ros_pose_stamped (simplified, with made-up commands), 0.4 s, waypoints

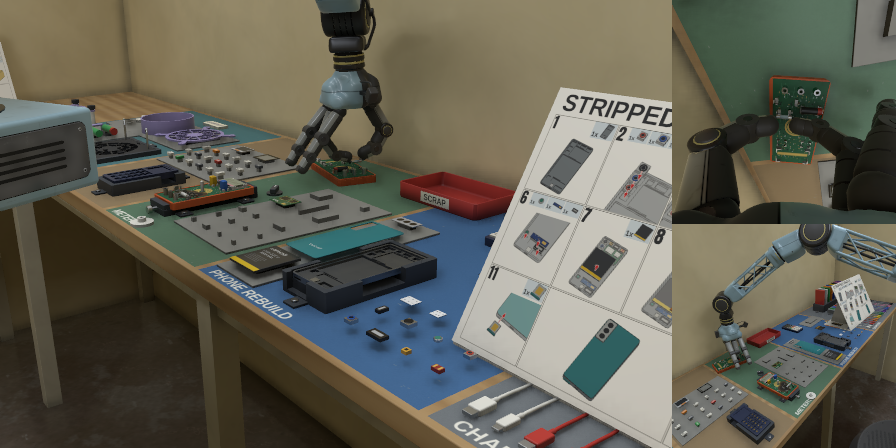R 912 32 38, 4 -4 -100, -82 58 -5, 12, tips 0 -19 158, 30 120 161, 0 17 160, -30 122 159. Camera -325 -747 390, 79 53 -32, 55 -83 -2
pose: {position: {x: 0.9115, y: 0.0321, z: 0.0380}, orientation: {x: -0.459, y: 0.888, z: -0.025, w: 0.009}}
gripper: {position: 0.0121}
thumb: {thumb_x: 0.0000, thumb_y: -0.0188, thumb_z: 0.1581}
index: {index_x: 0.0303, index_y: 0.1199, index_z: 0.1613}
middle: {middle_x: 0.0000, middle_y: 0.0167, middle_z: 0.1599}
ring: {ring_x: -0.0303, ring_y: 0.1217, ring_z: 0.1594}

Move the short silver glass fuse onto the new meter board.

pose: {position: {x: 0.9116, y: 0.0322, z: 0.0304}, orientation: {x: -0.459, y: 0.888, z: -0.025, w: 0.009}}
gripper: {position: 0.0000}
thumb: {thumb_x: 0.0000, thumb_y: -0.0105, thumb_z: 0.1530}
index: {index_x: 0.0303, index_y: 0.1202, index_z: 0.1610}
middle: {middle_x: 0.0000, middle_y: 0.0023, middle_z: 0.1520}
ring: {ring_x: -0.0303, ring_y: 0.1216, ring_z: 0.1594}
